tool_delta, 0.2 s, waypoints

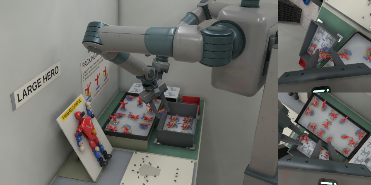R 97 696 1554, -17 98 -12, -24 8 97, 27. L 132 753 1420, 37 90 23, -79 43 -43, 48. Base. Camera 907, 1 41 91, 100 -2 0

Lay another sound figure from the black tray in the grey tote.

R501514521492490547500 L512496519479497456497 B500500500
